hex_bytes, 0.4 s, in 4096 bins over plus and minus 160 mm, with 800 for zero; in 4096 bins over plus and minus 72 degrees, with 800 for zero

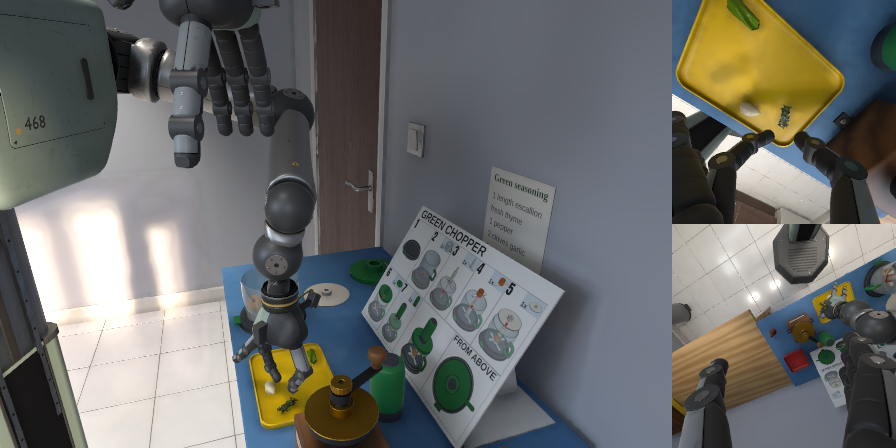R -104 57 392, 0 100 0, 10 0 100, 126, tips 0 -75 145, 23 74 147, 0 74 147, -23 74 147. L -92 506 593, -1 100 0, 77 0 -64, 22, tips 0 21 145, 23 -102 129, 0 -19 146, -23 -99 133. Base. Camera 1436, 0 35 94, 100 1 0

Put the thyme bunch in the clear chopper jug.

8028077FF8008008000008008008008008008008008008008008008007EB80B82F8068017E9D3B800800800800800800800800800800800800800800800
